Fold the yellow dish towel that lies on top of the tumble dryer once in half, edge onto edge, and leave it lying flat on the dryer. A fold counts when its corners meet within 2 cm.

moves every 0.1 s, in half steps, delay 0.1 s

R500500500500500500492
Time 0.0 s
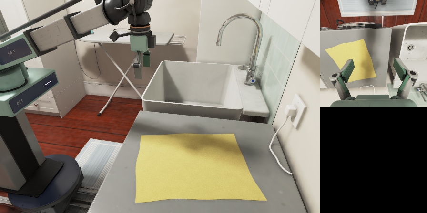C533 R484574420500600500520500598096e462526427

R500502494500496500500
R500504486500490500483
R499510470500480500500
R497514454500468500492
R497520436502456500500
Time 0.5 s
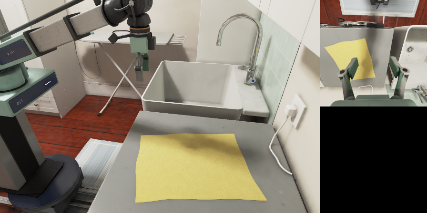C533 R484576416500600500513500599076e462526425

R496526422502444502491
R498532412500438502500
R498536408500434502492
R496540406500432500500
R494542406502430500492
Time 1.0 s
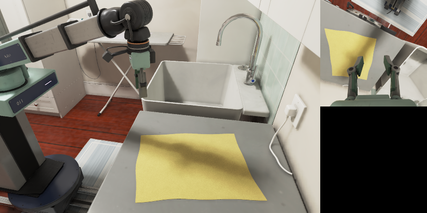C533 R483582398499600501469499595053e462531410

R496546408500430500500
R496548410500430500495
R496552412500430500500
R496558416500430502500
R498564422500430502500
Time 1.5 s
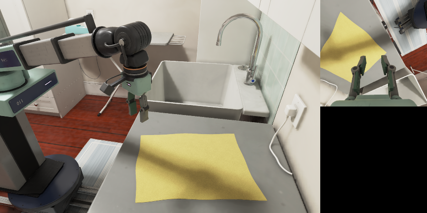C533 R482593378498600501425498566040e462540392

R496570428500432502500
R497574438500434500500
R497576450500438500500
R499570466500446500500
R499562478500454500500
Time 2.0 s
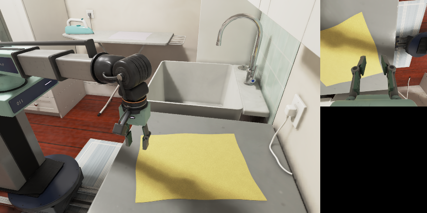C533 R482609364497600500402497522040e463554378

R500548488500466500500
R498534494500476500500
R500520498500486500500
R500510500500492500500
hold
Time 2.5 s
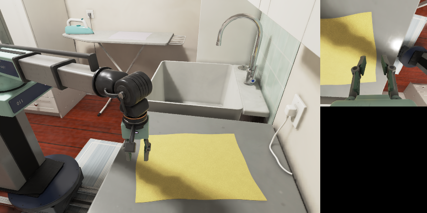C533 R481617362497600500400497500040e463563376

hold
hold
R500516500
R498532500
R498550498
R498558498
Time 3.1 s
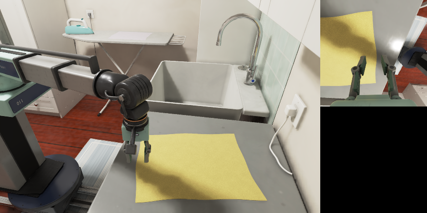C533 R481620362497600500400497499040e463565376

R500552498
R500540500
R500526500
R496516502
R478510509500506500500
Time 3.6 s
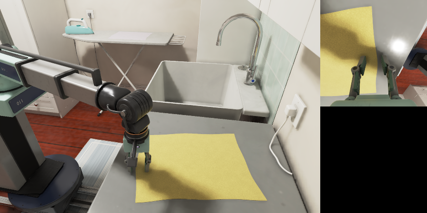C533 R481630362497600500400497499040e462574376

R456508519500510500500
R429506530500518502500
R411508538500522500500
R401508542500524494500
R403510542500522484500
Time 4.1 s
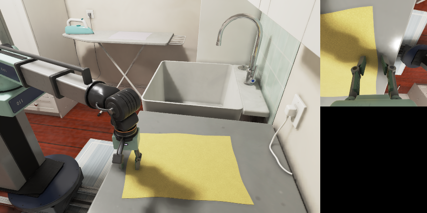C533 R471630366498600499400498508040e452574380

R421514534497516468500
R445516523495508450500
R464518513491502440500
R478520509489500436500
R486520504488500434500
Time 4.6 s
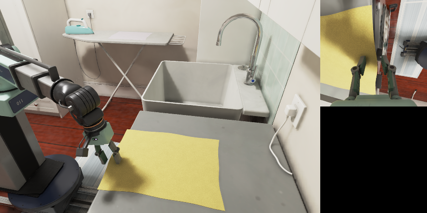C533 R456632372525597495405526518041e422578391

R492518502488500434500
R494516502491500444500
R496512500493502456500
R504498498495502472500
R510482498498500486495
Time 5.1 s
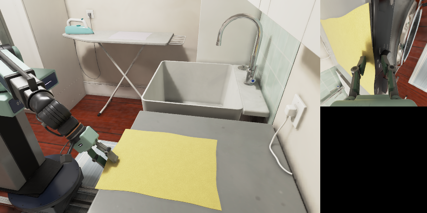C533 R454635373565575488426566514041e399590397

R512472498
R506472500500500500460
R500480500
R498488500
R498496500500500500500
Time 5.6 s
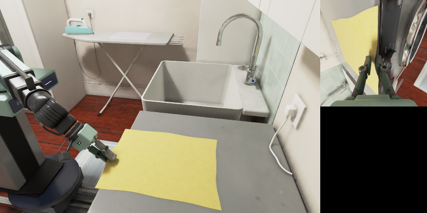C533 R456630373569571487431571513003e398588397

hold
hold
hold
hold
R508478500505500524500
R520452498509502552500
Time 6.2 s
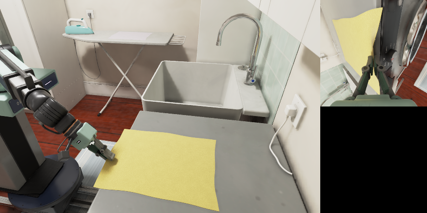C533 R456630373569571487430570513002e398588397

R544418491516504580500
R566392484518504596500
R596376478518504590500
R621374475516504574500
R643392475513504548500
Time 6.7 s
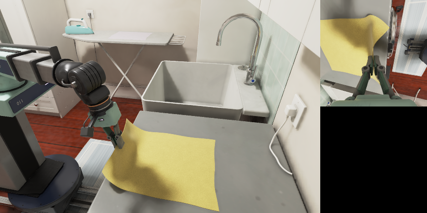C533 R469610370519598496404519520002e432561388

R657416476511506526500
R669452476510510510500
R679486476510512502500
R679524474508512502500
R673554472506508502500
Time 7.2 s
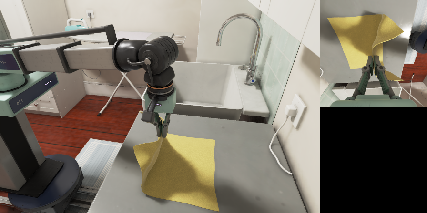C533 R505597364502600504404501527002e478544376

R649584469502500506500
R623606465498490512500
R587612468494486516500
R557604473494486520500
R530582481496490520500
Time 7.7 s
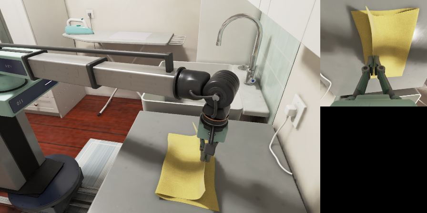C533 R533617357494600504403493524002e513560367

R514558490500494518500
R504536498500496514500
hold
hold
hold
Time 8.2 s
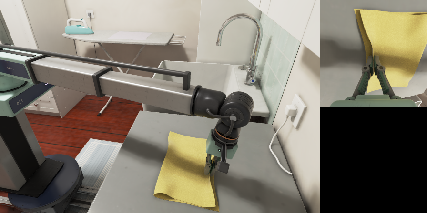C533 R536627355483598503404483520002e523572365

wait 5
R500500500500500500520
hold
hold
hold
R500500500500500500523
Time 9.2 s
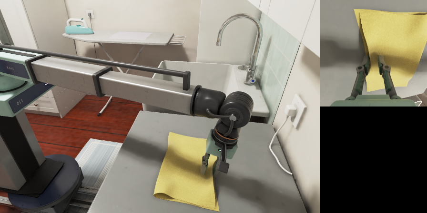C533 R536627355483598503404483520022e523572365

R504492498
R508480498500500500517
R508456498
R502432500
R474426509500500498500
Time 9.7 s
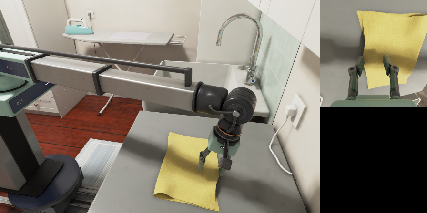C533 R537622355483598503404483520050e524569365

R440440519
R411468530500500496500
R397488534500500496500
R393508536500500496500
R393520536500500496500
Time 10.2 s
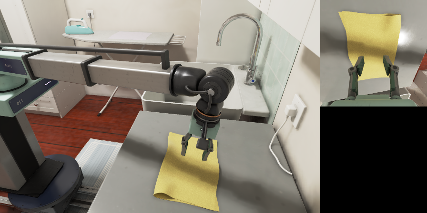C533 R522613360485599503403485520050e511559369

R395530534500500496500
R399540534498500496500
R413550530498500496500
R429558524
R454554515500500498500
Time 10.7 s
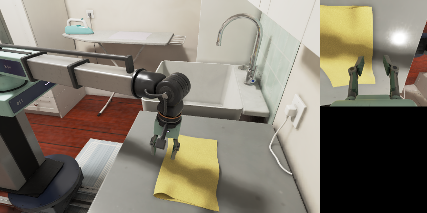C533 R500621368489599502403489520050e486565378

R474544509
R492532504500500498500
R498524500
hold
R500506500
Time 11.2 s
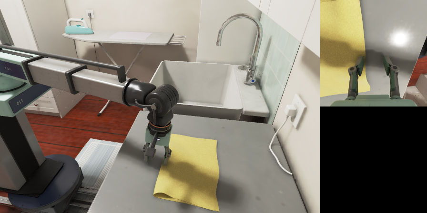C533 R495629369490599502403490520050e479573381

R500482500
R498458502
R492428502
R482406504
R470396507
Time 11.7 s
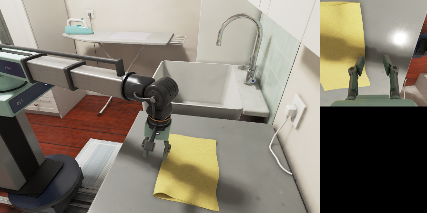C533 R494622370490599502403490520050e479569381

R456396509
R442408511
R432420512
R436440511
R448460509
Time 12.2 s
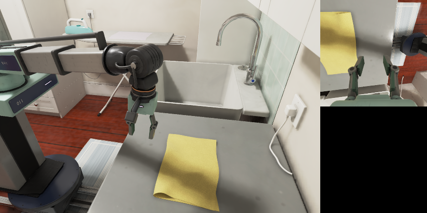C533 R483601372490600502403490520050e469550383

R468478507
hold
R496498502
hold
hold
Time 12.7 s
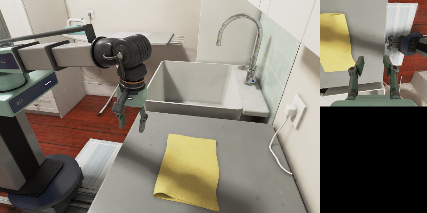C533 R478597373490599502403490520050e463545385

hold
hold
hold
hold
hold
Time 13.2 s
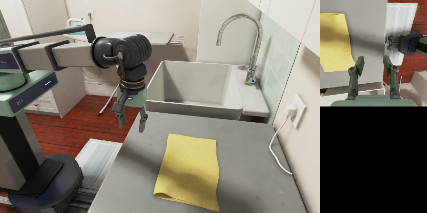C533 R478597373490599502403490520050e463545385

done
